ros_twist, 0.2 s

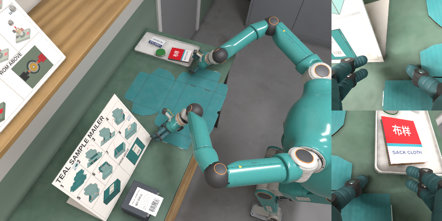R 695 -239 32, 64 -26 -72, -1 -94 33, 59, tips 0 -39 145, 12 37 146, -12 37 146. L 688 239 40, 64 27 -72, 1 -94 -34, 60, tips 0 39 145, 12 -38 146, -12 -38 146. Base. Camera 338 827 1199, 26 -51 -82, -91 -41 -4

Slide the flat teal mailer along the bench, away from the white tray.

right_twist: {linear: {x: -0.006, y: 0.002, z: -0.038}, angular: {x: 0.00, y: 0.00, z: 0.00}}
right_gripper: {position: 0.059}
right_thumb: {thumb_x: 0.000, thumb_y: 0.000, thumb_z: 0.000}
right_index: {index_x: 0.000, index_y: 0.000, index_z: 0.000}
right_middle: {middle_x: 0.000, middle_y: 0.000, middle_z: 0.000}
left_twist: {linear: {x: -0.001, y: -0.002, z: -0.037}, angular: {x: 0.00, y: 0.00, z: 0.00}}
left_gripper: {position: 0.060}
left_thumb: {thumb_x: 0.000, thumb_y: 0.000, thumb_z: 0.000}
left_index: {index_x: 0.000, index_y: 0.000, index_z: 0.000}
left_middle: {middle_x: 0.000, middle_y: 0.000, middle_z: 0.000}
cmd_vel: {linear: {x: 0.000, y: 0.000}, angular: {z: 0.00}}
